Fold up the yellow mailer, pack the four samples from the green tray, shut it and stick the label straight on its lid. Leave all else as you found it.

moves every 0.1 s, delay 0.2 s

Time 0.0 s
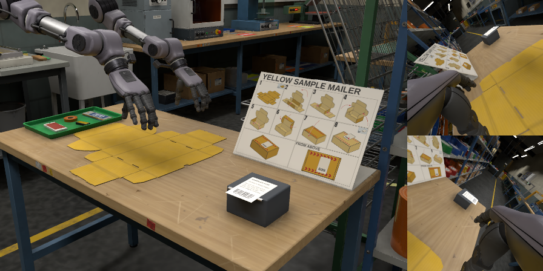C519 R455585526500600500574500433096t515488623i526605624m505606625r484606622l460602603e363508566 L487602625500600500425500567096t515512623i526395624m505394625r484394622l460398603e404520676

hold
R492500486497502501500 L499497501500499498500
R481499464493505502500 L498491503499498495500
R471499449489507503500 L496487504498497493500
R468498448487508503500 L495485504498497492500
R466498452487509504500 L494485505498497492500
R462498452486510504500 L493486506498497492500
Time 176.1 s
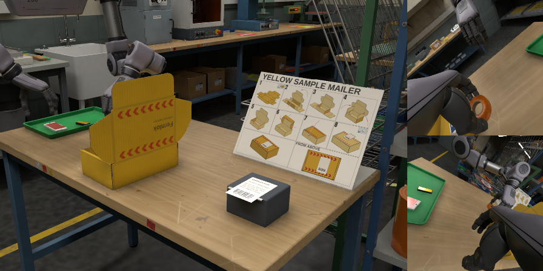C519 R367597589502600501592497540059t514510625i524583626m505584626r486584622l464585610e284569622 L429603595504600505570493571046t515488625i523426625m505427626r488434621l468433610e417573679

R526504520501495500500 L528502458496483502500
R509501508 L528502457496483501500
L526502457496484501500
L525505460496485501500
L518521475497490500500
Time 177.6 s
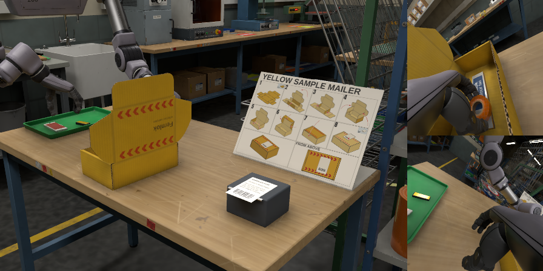C519 R381599600502600501587497549059t514510625i524583626m505584626r486584622l464585610e310573640 L449628563499600498534502594049t515489625i523425626m505425626r488434621l468433610e430564656

Lt500503500i500497500m500497500r500496500l499496500
Lt500506499i501493499m500491499r499491500l498492500
Lt500508499i501491500m500490499r499485500l497487500
Lt500504500m500491500r499485500l497486500
L500501500m500494500l498492500
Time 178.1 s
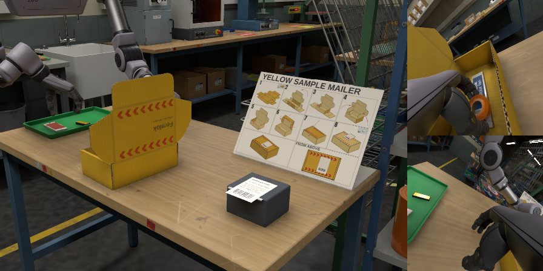C519 R381600600502600501587497549059t514510625i524583626m505584626r486584622l464585610e310573640 L449628563499600498534502594058t515493624i524420625m505420625r487427622l466426610e430564657

Lt500497500m500496500l499495499
Lt500498500m500498500r500498500
Lt500493500i500503500m500502500
Lt500488500i500506500m500505500
Lt500486500i499507500m500506500
L500500500i500504500m500503500
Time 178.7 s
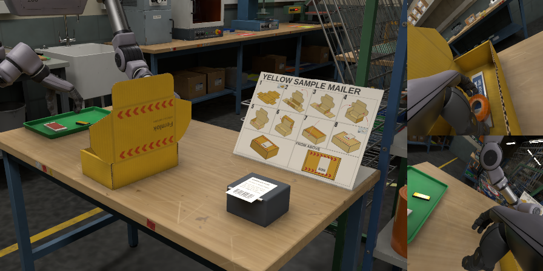C519 R381599600502600501587497549059t514510625i524583626m505584626r486584622l464585610e310573640 L449628563499600498534503594064t515493624i524415626m505413625r486414622l464414609e430564657

L500495500t500495500i500503500m500503500r501509500l502509500
L499487500i500504499m500505500
L500471500t500503500i500503500m500504500r501511500l502511500
L500456500t500503500i500501500m500502500
L501449499
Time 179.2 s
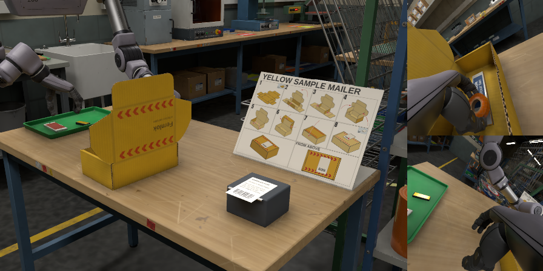C519 R381599600502600501587497549059t514510625i524583626m505584626r486584622l464585610e310573640 L449625563499600498534502594050t515484625i523420626m505419625r486420622l465421609e429565657

L499451502t500498500i500501500m500501500
L489469516500504500500t501491499i500505500m500503500r500501500
L478486532500509500500t501483498i499509499m500505500r500501500
L472497541501511501500t502478496i499513498m500508499r500502500l500502500
L473498542501511501500t500501500i500501500m500501500r500502500
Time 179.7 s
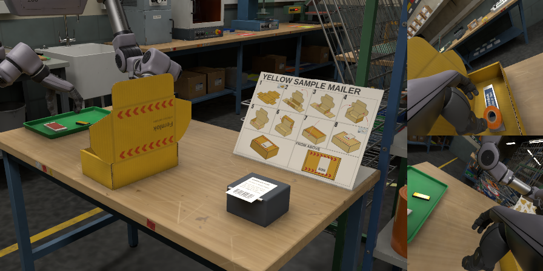C519 R381599599502600501587497549059t514510625i524583626m505584626r486584622l464585610e310573640 L448603565500600497536503593048t515485625i523422626m505422625r487426622l466426609e429566661

L473498540500511500500t499505501i500500501m500503500
L472498541500511500500i500497501
L472498542501511501500
L473498541501511501500
L473498541501511501500
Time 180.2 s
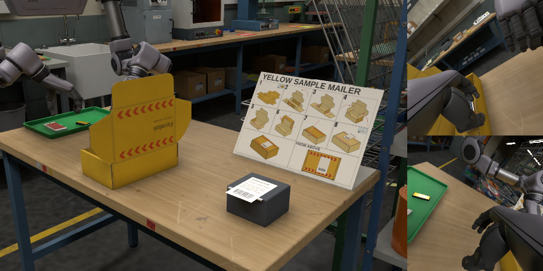C519 R381599600502600502587497549059t514510625i524583626m505584626r486584622l464585610e310573640 L433601587500600497554503584033t515477624i523429625m505428625r487429622l467428609e421572678

L473498541501511501500
L473498540500511501500
L475498537500511501500
L484499524
L494500509501503500500
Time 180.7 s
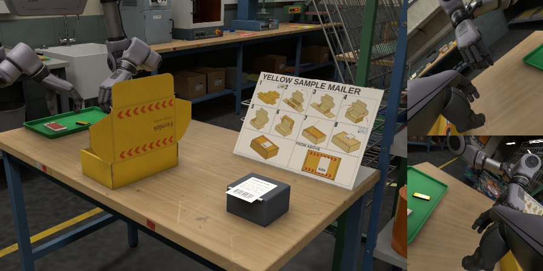C519 R381599600502600502587497549059t514510625i524583626m505584626r486584622l464585610e310573640 L418600611499600497571503571033t515477624i523429625m505429625r487429622l467428609e412573700

hold
hold
hold
hold
hold
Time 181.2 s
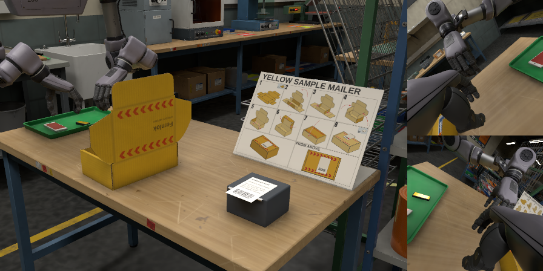C519 R381599600502600501587497549059t514510625i524583626m505584626r486584622l464585610e310573640 L415599615499600498574502568033t515477624i523429625m505429625r487429622l467428609e411573701

R501500500
hold
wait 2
B497500502
B488499507
B476498515
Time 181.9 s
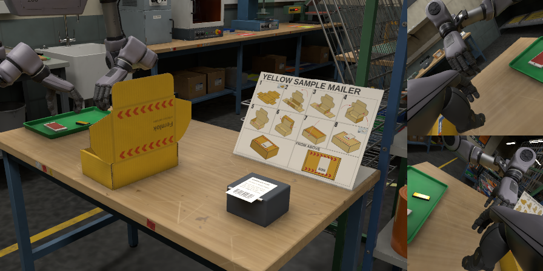C519 R381599600502600501587497549059t514510625i524583626m505584626r486584622l464585610e310573640 L415599615498600499574502568033t515477624i523429625m505429625r487429622l467428609e411573701

B463496522
B452495528
B444494533
B440493537
B437492538
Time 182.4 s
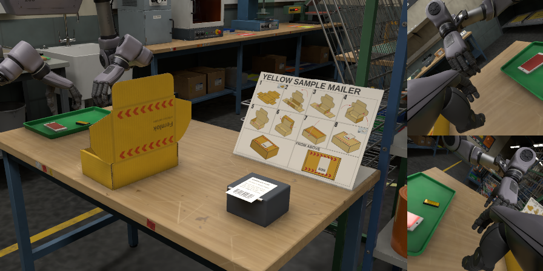C519 R375599616502600502583497555059t514510625i524583626m505584626r486584622l464585610e299573652 L407599634498600498568502573033t515477624i523429625m505429625r487429622l467428609e394573722

B438492537
B441493536
B448494532
B456495527
B467496520
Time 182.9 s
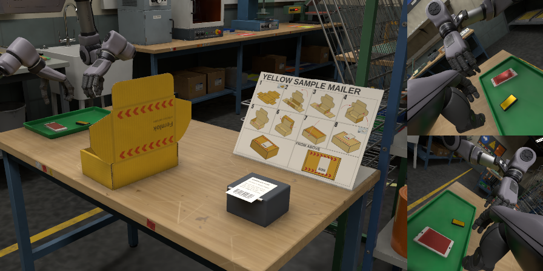C519 R360600642502600502576497565059t514510625i524583626m505584626r486584622l464585610e283573667 L390600664499600498559502581033t515477624i523429625m505429625r487429622l467428609e369573747

B478497513
hold
hold
hold
hold
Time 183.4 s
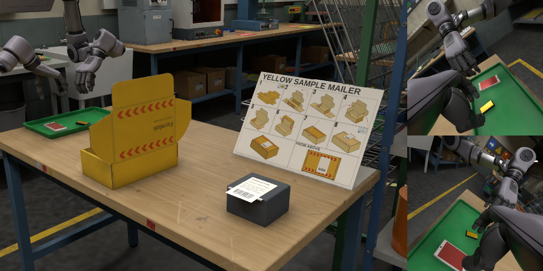C519 R352600655502600502571497570059t514510625i524583626m505584626r486584622l464585610e272573674 L380600678499600498553502585033t515477624i523429625m505429625r487429622l467428609e354573760

hold
hold
hold
R500520500 L493517490500498500500
R499539500 L486531482500497500500
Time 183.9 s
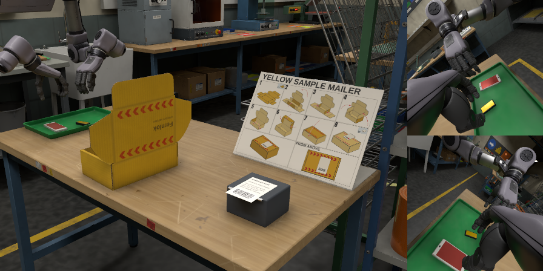C519 R352599654502600502571497570059t514510625i524583626m505584626r486584622l464585610e273573674 L381599678499600498553502585033t515477624i523429625m505429625r487429622l467428609e354573759

R496548499 L487525486
R498544499 L496508495499499500500
R501528501
R500510501
hold
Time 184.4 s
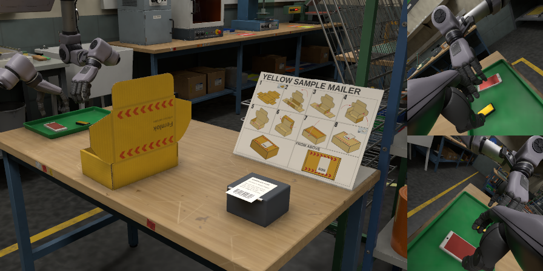C519 R352619654501600502571497570059t514510625i524583626m505584626r486584622l464585610e269573674 L377608673499600498551503586033t515477624i523429625m505429625r487429622l467428609e346573755

R500500499
hold
hold
R501500499
R501499499500499500500 L501500500
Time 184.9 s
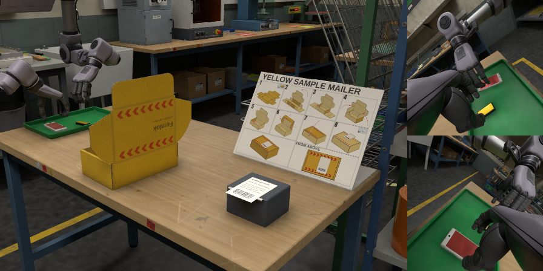C519 R352620654502600502571497570059t514510625i524583626m505584626r486584622l464585610e269573674 L377608673499600497551503586033t515477624i523429625m505429625r487429622l467428609e346573755

hold
hold
hold
R501516499500501500500
R502530498500502500500
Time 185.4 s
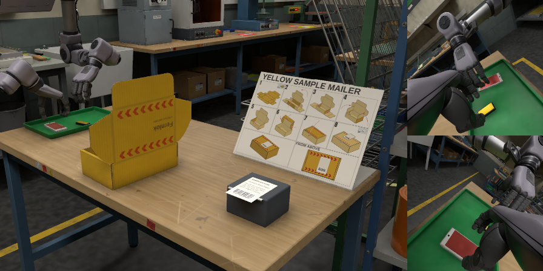C519 R352620653502600502571497571059t514510625i524583626m505584626r486584622l464585610e270573674 L377608673499600497551503586033t515477624i523429625m505429625r487429622l467428609e346573755

R501528498
R500517499
R500508500
hold
Rt500503500i500497500m500496500r500497500l500498500 L500500500
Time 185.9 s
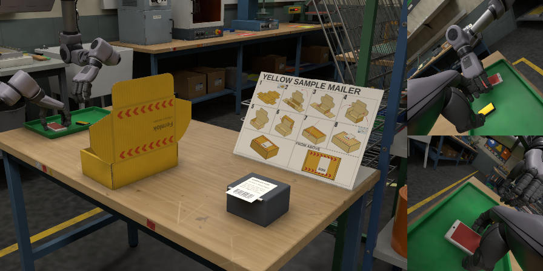C519 R353630653502600502572497569059t515509625i524583626m505584626r486584622l464585610e270573673 L377608673499600497551503586033t515477624i523429625m505429625r487429622l467428609e346573755

Rt500507500i499494500m500492500r501493500l501495500
Rt500510500i499490500m500490500r501490500l502492500
Rt500512500i499489500m500489500r501489500l502490500
R500502501i499494500m500494500r501494500l502490500
Rt500500499i500498499m500499499r501494499l502492500
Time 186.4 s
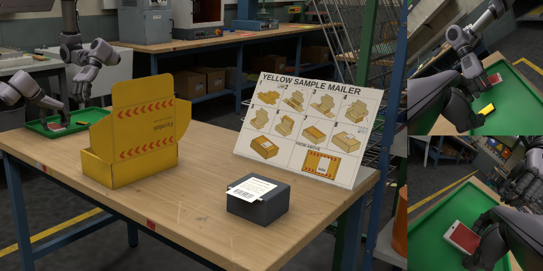C519 R353630652501600501572498569049t515512625i523576626m505576626r487576622l465578610e270573673 L377608672499600497551503586033t515477624i523429625m505429625r487429622l467428609e346573755

Rt501509499i500496499m500498499r500498499
Rt501518497i499491498m500496498r500497499
Rt501524496i499489498m500495498
Ri499490498
Rt501524496i499488497m500493498l500498499
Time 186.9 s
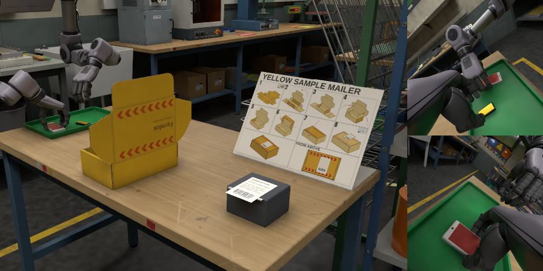C519 R353630652501600501572498569046t515512624i523573625m505573625r487571622l467569610e270573673 L377608672499600497551503586033t515477624i523429625m505429625r487429622l467428609e346573755

Rm500493499
Ri499488498
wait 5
R500498501
R500492501
R500477500
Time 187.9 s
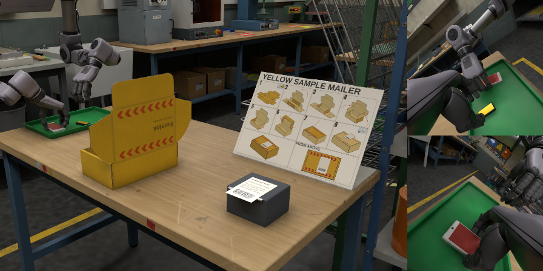C519 R353630652502600501572498569045t515513624i523573626m505573626r487572622l468567609e270573673 L377608672499600497551503586033t515477624i523429625m505429625r487429622l467428609e346573755

R500460500
R504452499
R510455497500501500500
R514458494t503524496 L499506497
R515459493500501501500 L496516492
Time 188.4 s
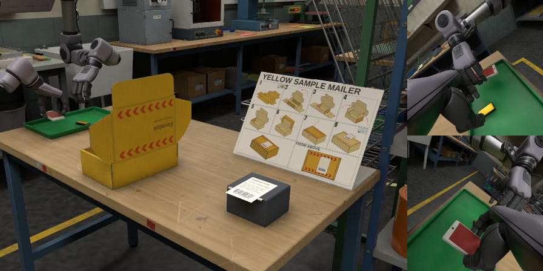C519 R353615653502600502572497569045t514513624i523573626m505573626r487572622l468567609e271573673 L377608673499600497551503586033t515477624i523429625m505429625r487429622l467428609e346573755

R514458493501502501500 L493525488
R514460494501502500500 L492527488
R511469495 L494521491
R506485498 L497509495
hold
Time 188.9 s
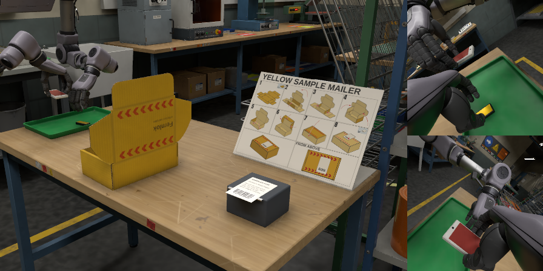C519 R361593649502600502574497567045t515513624i523573626m505573626r487572622l468567609e282574669 L375617668498600498551503586033t515477624i523429625m505429625r487429622l467428609e342573750

hold
hold
R500500499
L501503500
L501516500500499500500
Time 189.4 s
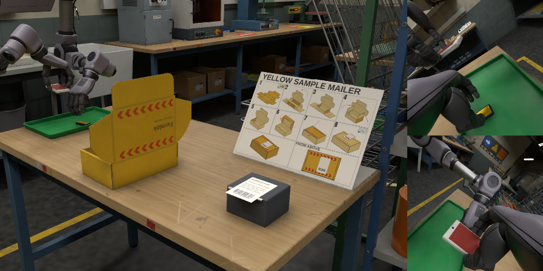C519 R362589649502600502574497567045t515513624i523573626m505573626r487572622l468567609e285574668 L374620667499600497551503586033t515477624i523429625m505429625r487429622l467428609e341573749

L501528499500498500500
L500527500
L500518500
L500508500
hold
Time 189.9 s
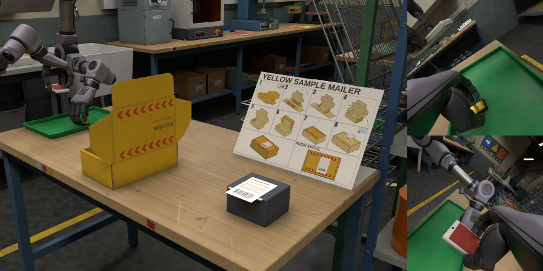C519 R362589648502600502574497567045t515513624i523573626m505573626r487572622l468567609e285574667 L374630667498600498549503587033t515477624i523429625m505429625r487429622l467428609e342573749

Lt499498500i500503500m500503500r500503500l501504500
Lt499497500i500505500m500504500r500505500l501505500
Lm500504500l501505500
Lt499497500i500505500m500504500r500505500l501504500
Lt499497500i500505500m500504500r500505500l501504500
Lt500496500i500505500m500504500r500505500l501504500
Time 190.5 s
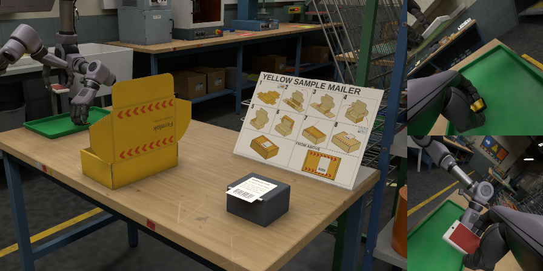C519 R362589649502600502574497567045t515513624i523573626m505573626r487572622l468567609e285574667 L374630667499600498549502587028t515476624i522434625m505433625r487433622l468433609e342573749

Li500505500m500504500r500505500l501504500
Lt500495500i500505500m500504500r500505500l501504500
Lt499500500i500501500m500504500r500505500l501504500
Lm500504500r500501500l501504500
Lm500505500l501504500
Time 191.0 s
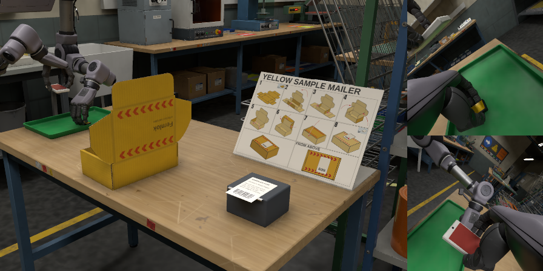C519 R362589649502600502574497567045t515513624i523573626m505573626r487572622l468567609e285574667 L374630667499600498549502587022t516476624i522439626m505438625r488440622l469439609e342573749

Lt500492499i500504499m500500499r500502499l501504500
Lt501484497i499509498m500501499
Lt501476494i499512496m500503498r500503499
Lt501476493m500505498
Lt501476493i499513496m500506498r500503499l500501500
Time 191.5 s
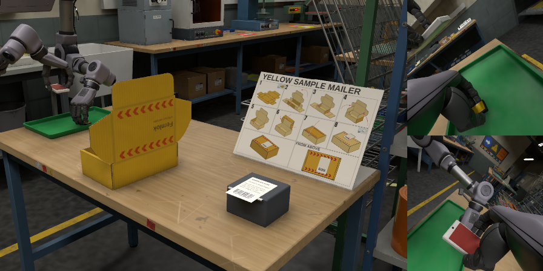C519 R362589649502600502574497567045t515513624i523573626m505573626r487572622l468567609e285574667 L374630667499600498549502587021t516476624i522441625m505440625r488442622l470444609e342573749

hold
Li499513495
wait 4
Ri499487497m500492497r500498500 L500499500
L500492500
L500477500
L500460500
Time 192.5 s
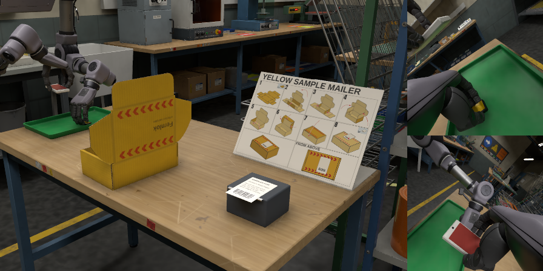C519 R362589648502600502574497567045t515513624i523573626m505573626r487572622l468567609e285574667 L374630667499600498549503587019t515474624i521441626m505441625r488442622l470446609e342573749

L502454506
L505456517500502500500t504477493m500507496r500501500
R500500501 L507460526501503500500
L508461529501503501500
L506470522500502501500
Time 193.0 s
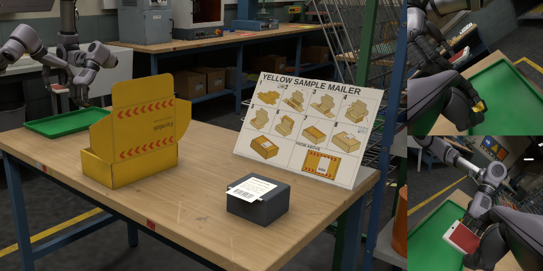C519 R362589649502600502574497567045t515513624i523573626m505572625r487572622l468567609e285574667 L376607673499600497551503586019t515474624i522441626m505440625r488443621l470446609e345573755

L503485510
hold
L500500500
hold
hold
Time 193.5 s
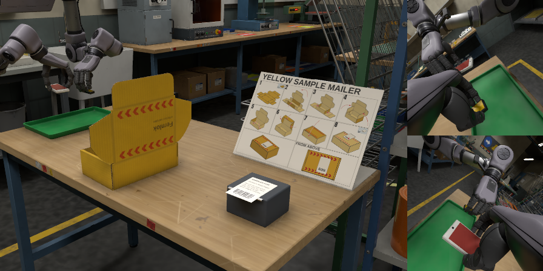C519 R362589649502600502574497567045t515513624i523573626m505572625r487572622l468567609e285574667 L377599679498600497552503585019t516474624i522441626m505440625r488444621l470446609e351573761

hold
B501500500
B505499500
B512498499
B520497499
B529496498
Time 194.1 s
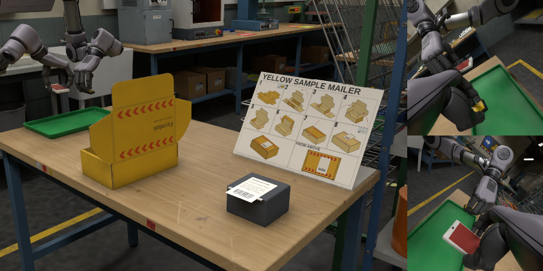C519 R362589648502600502574497567045t515513624i523573626m505572625r487572622l468567609e286574667 L378599679498600498552503585019t516474624i522441626m505440625r488444621l470446609e352573761

B537494498
B544493497
B551492497
B557492497
B560491496
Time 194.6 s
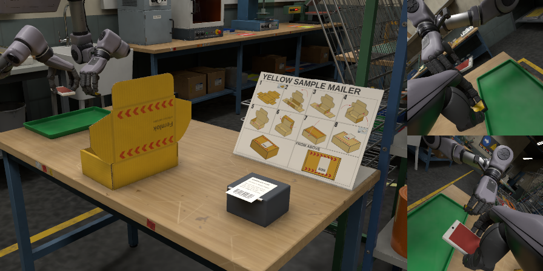C519 R372589635502600502574497567045t515513624i523573626m505572625r487572622l468567609e296574654 L388599665498600497553503585019t516474624i522441626m505440625r488444621l470446609e363573748

B565490496
B568489496
B571489496
B571489496
B570489496
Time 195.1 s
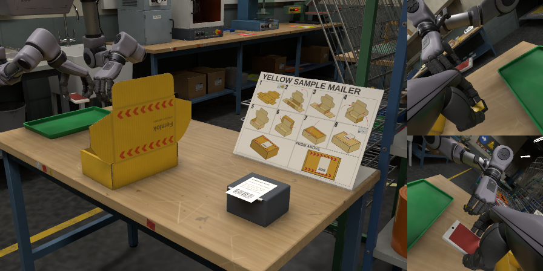C519 R393589608502600502575497566045t515513624i523573626m505572625r487572622l468567609e316574628 L409599638498600497554503584019t516474624i522441626m505440625r488444621l470446609e384573721

B568490496
B567490496
B563490496
Li499514495r500500501 B560490496
Rt501524496m500493498 B555492496
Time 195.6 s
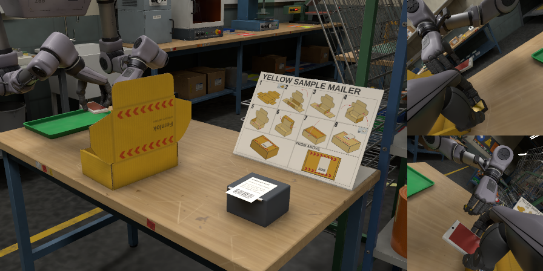C519 R416589577502600502576497564045t515513624i523573626m505572625r487572622l468567609e339574599 L432599607498600497555503583019t516474624i522441626m505440625r488444621l470446609e409573691

B547493497
B540494498
Lm500508497r500501500 B533495498
L499500500 B526496498
B518497499
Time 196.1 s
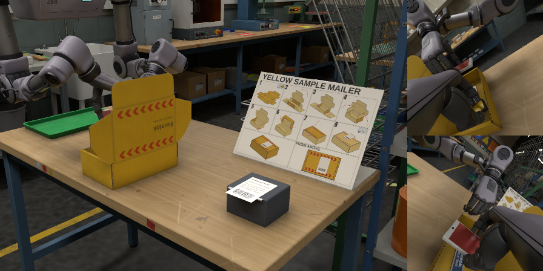C519 R432589554502600502577497564045t514513624i523573626m505573626r487572622l468567609e356574577 L449599584498600497556503582018t516474624i522440626m505440625r488444622l470446609e426573667

B509499500
hold
hold
hold
hold
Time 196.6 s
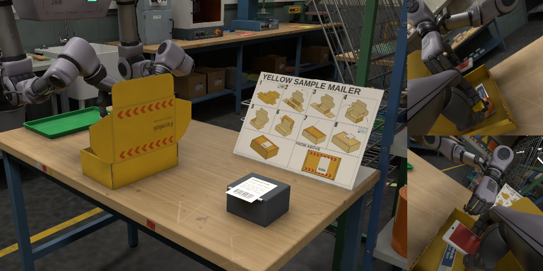C519 R437589547502600502577497563045t514513624i523573626m505573626r487572622l468567609e361574570 L454599577498600498557503582018t516474624i522440626m505440625r488444622l470446609e432573660

hold
hold
R500515499 L498503495
R501531498 L497505491
R500537498t503524496 L497503493
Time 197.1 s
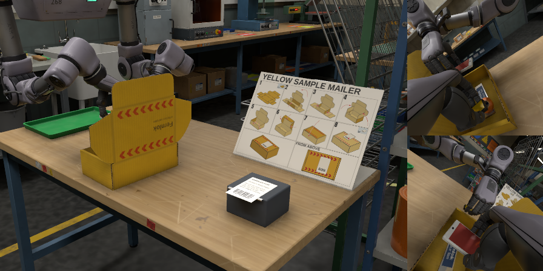C519 R436589548502600502577497563045t514513624i523573626m505573626r487572622l468567609e361574571 L454599577498600497557503582018t516474624i522440626m505440625r488444622l470446609e432573661

R501538498
R501541499
R500545500
R499546500
R499541500
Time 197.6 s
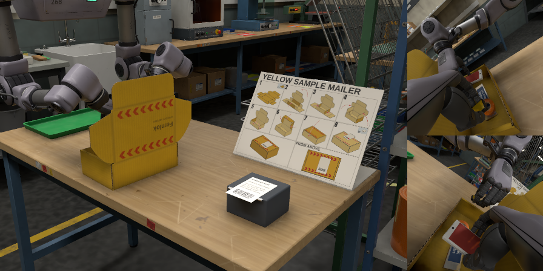C519 R437611547502600502577497563045t515513624i523573626m505573626r487572622l468567609e355574572 L453600575498600497557503582018t516474624i522440626m505440625r488444622l470446609e429573657

R500531500
R500520500t502518498i500491498m500494498r500498500
R500509500t501506500i500497500m500498500r500499500
Rt500499500i500501500m500501500r500501500
Rl500501500
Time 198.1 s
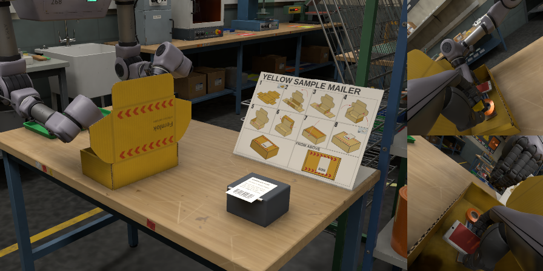C519 R437628547502600502577497563045t515513624i523573626m505573626r487572622l468567609e354574572 L453600575498600497557503582018t516474624i522440626m505440625r488444622l470446609e429573658

Ri500501500m500501500r500501500l500502500
Rt500499500i500501500m500501500r500501500
R500501500t500497500i500503500m500504500r500504500l499504500
Rt500494500i501509500m500510500r499509500l498508500
Ri501512500m500512500r499509500l498510500
Ri501511499m500511499l498511500
Rt500501500i501507499
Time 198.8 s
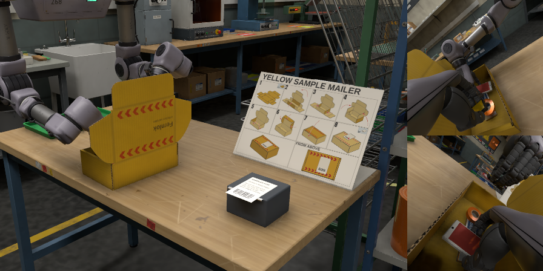C519 R437628547502600502577497563053t515509624i523576626m505577625r487577622l467571609e354574572 L453600575498600497557503582018t516474624i522440626m505440625r488444622l470446609e429573658

Rt500503500i500500499l499505500
Rt500504500i500497500m500501500
Rt500502500i500496501m500498501
R500499500t500507500i500496501m500499501
R500494500t501515499i499493500m500496500
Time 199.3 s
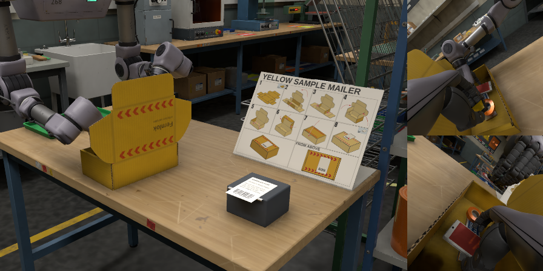C519 R437628547502600502577497563065t515507624i524586625m505588624r486583622l464583609e354574572 L453600575498600497557503582018t516474624i522440626m505440625r488444622l470446609e429573658

R500487500t501523497i499489499m500494499
R500471500t500498500i500501500m500497500
R500457500
R501449500 Li499515495r500502499
R498451498t500496500i500501500m500498500r500498500l500498500 L499501499
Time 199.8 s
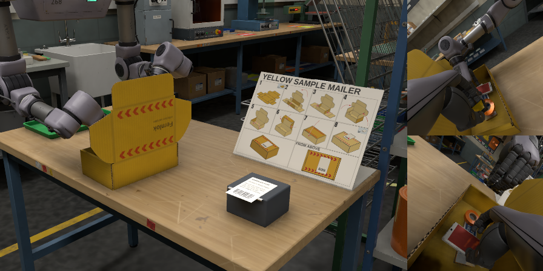C519 R437619547502600502577497563045t516521623i523578625m505582625r486583622l464583609e354574572 L453600575498600497557503582018t516474624i522440626m505440625r488444622l470446609e429573658

R485466488500503500500t500496500i500502500m500501500r500502500l500501500 L494502490
R470481477500505501500t500494500i501506500m500505500r499506500l499505500 L486504480
R462489471501506501500t500491500i501508500m500509500r499509500 L481504475500500500500i499515494r500501500
R462489471501506500500m500507500 L484507477
R463489471500507500500 L492522486
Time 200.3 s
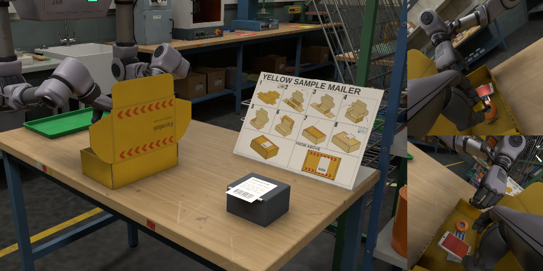C519 R431601542502600501580498560059t515510624i524584626m505584625r486584622l464585609e349574566 L450601571498600498557503582018t516474624i522441626m505441625r489445622l470446609e424573652

R463490471500507500500 L497539495
R463490472500506500500i500501500 L499545501
R463490472500506500500 L500542502
R463490471500507500500 L500531500
R465491470499506500500 L500521500t502483496i499511496m500505498
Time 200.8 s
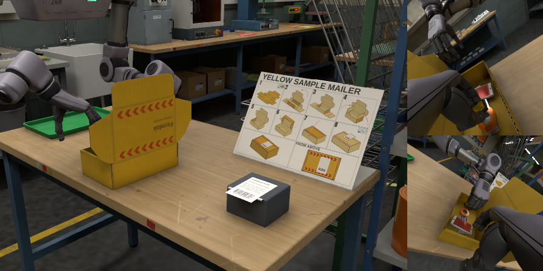C519 R410595527502600501586497550072t515503624i524590626m505591625r485591622l463588609e320564543 L446615564498600498557503582018t516474624i521441626m505441625r489445622l470446609e417573647

R476497469496498500500 L500510500t501494499i500504499m500502499
R489504467493491500500 Lt499500500i500499500m500499500r500499501
R497507467491487499500 Lt499500500r500497501l500499500
R497507467491487500500 Lm500498500l500498500
R495507467491487500500 Lt499500499i500499500m500498500r500496502
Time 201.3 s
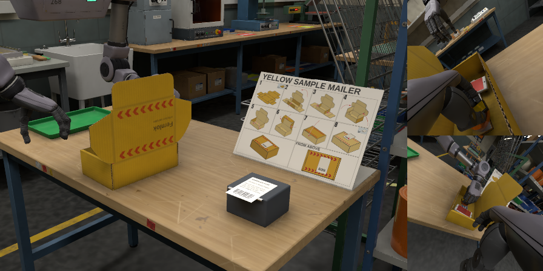C519 R396592511503600496587499550073t515503624i524591626m505591625r485591622l463588609e302545526 L446624564499600497557503582021t517476625i522440626m505441625r489447620l470446609e417573648

R496507468491487500500 L500502501t499502499i500497500m500496500r499493502l499496500
R496507467490487500500 L500497501t499505499i501492499m500491500r499489502l498492500
R496507467490487500500 L500489501t499504500i501491499r498483502
R495507467491487500500 L500471500t499501500r499489500l498489500
R496506469492488499500 L500456500t500497500i500497500l498492500
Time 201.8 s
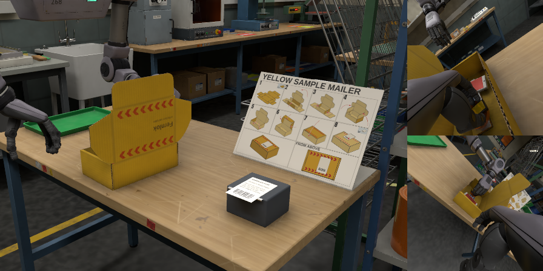C519 R394596491507598479570510571073t515503624i524591626m505591625r485591622l463588609e309546520 L446623565499600497557503582031t516480624i522435626m505434625r488438622l469439609e417573648

R498504481494493500500 L500449500t500496500l499494500
R499501493 L501450500t500499500i500498500m500497500r500497500l499495500
R500500500 L503457500495498502500t500504500i501494500m500494500r499494500l499493500
R500500500500500500500 L505466499489495503500t500508500i501491500m500491500r499491500l498491500
L507471500486493503500t500511500i501489500m500489500r499490500l498492500
